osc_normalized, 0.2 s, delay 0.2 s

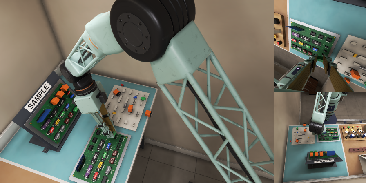R 653 -218 79, -40 18 -90, 15 -95 -26, 26. Camera 388 162 907, 20 -60 -77, -95 -31 -1

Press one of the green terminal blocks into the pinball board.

[-0.043, -0.006, -0.058, -0.099, 0.033, -0.058, 0.80]
